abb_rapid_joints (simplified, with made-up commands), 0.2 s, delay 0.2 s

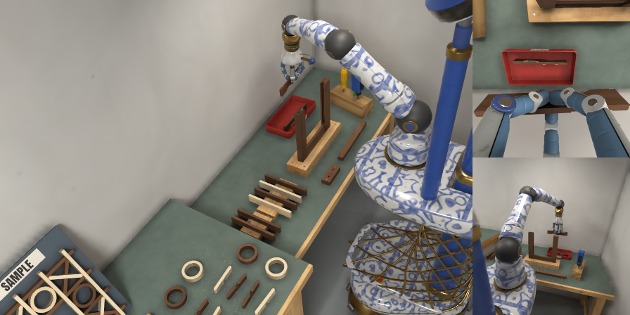R joints -8 44 -41 74 31 70 -94, 604 -155 272, 6 0 -100, 51 86 3, 6, tips 0 -10 144, 7 1 143, -14 8 147. Torso joints 536. Base. Camera -239 1208 1395, 49 -53 -69, -82 -55 -15
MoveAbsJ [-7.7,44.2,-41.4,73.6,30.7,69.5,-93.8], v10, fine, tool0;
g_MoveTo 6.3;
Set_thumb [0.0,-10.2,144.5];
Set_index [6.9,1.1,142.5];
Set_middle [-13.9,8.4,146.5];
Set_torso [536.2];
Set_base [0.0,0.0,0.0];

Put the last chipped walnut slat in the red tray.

MoveAbsJ [-0.8,56.4,-36.9,64.3,34.5,65.3,-94.6], v300, fine, tool0;
g_MoveTo 0.0;
Set_thumb [0.0,-6.2,142.5];
Set_index [2.6,1.4,140.8];
Set_middle [-4.1,2.2,141.5];
Set_base [0.1,0.1,0.0];
